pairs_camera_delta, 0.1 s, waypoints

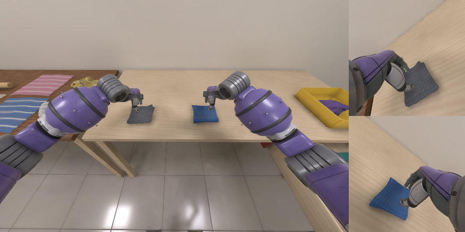R 173 -58 587, 0 61 79, 0 -79 61, 40, tips 15 19 124, 21 74 125, 4 74 125, -12 75 122. L -183 -50 594, 0 62 79, 0 79 -62, 40, tips 15 -19 124, 21 -74 126, 3 -74 126, -12 -75 121. Base. Head 0 48. Camera 1291, 0 -67 -74

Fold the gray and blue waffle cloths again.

R: position x=-6 y=+7 z=+36 grip=+1 thumb thumb_x=+0 thumb_y=+0 thumb_z=+0 index index_x=+0 index_y=+0 index_z=+0 middle middle_x=+0 middle_y=+1 middle_z=+0 ring ring_x=+0 ring_y=-1 ring_z=+0 | L: position x=-3 y=+8 z=+30 rotation rx=+0.2 ry=+0.0 rz=+0.0 grip=-1 thumb thumb_x=+0 thumb_y=+0 thumb_z=+0 index index_x=+0 index_y=+0 index_z=+0 middle middle_x=+0 middle_y=+1 middle_z=+0 ring ring_x=+0 ring_y=+1 ring_z=+0 | base forward=+0 left=-1 turn_left=+0.0 | head pan=+0.1 tilt=-0.2
